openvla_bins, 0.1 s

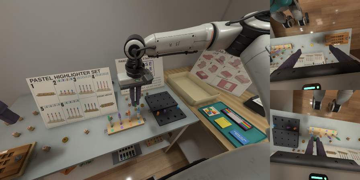R 1 62 448, 1 75 67, -95 21 -23, 12. L -398 91 226, 0 74 67, -94 22 -24, 128. Base. Head -19 42. Camera 1312, 0 -74 -67

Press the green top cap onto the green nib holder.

111 131 123 128 128 128 1 128 128 128 128 128 128 255 128 128 128 128 128
